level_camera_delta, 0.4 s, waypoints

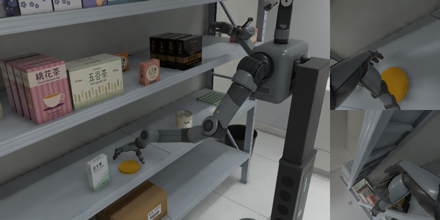R 305 313 1777, -55 6 -83, -80 -31 51, 96, tips 17 -13 122, 29 106 124, 6 107 125, -18 107 121. L -205 924 1410, -10 99 9, 95 12 -30, 96, tips 17 27 116, 31 -121 114, 6 -122 115, -20 -122 112. Camera 976, -1 41 91, 100 2 0

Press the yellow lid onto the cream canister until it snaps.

R500500500 L495536502497501490500t500502499i500500500m500500500r500500499
